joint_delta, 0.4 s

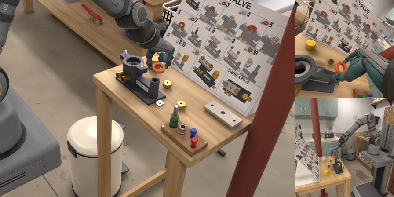R joints -1 20 -3 113 -26 11 47, 543 -11 108, 5 14 -99, 93 -37 -1, 23, tips 13 15 104, 13 63 105, 5 38 52. Torso joints 523. Base. Camera -52 -610 644, 54 57 -62, 77 -64 7

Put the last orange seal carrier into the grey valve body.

R434466534540508472534485t501511498i501489498m500500501 B500500500
